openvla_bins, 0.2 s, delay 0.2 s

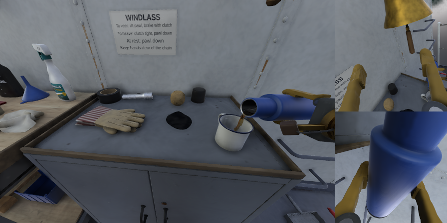R 348 -11 327, 13 -28 95, 4 -96 -29, 73. L -4 -329 121, 81 -25 53, 57 48 -66, 100. Camera 280, 0 -84 -54

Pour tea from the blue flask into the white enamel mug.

128 127 127 128 130 125 161 128 128 128 128 128 128 255
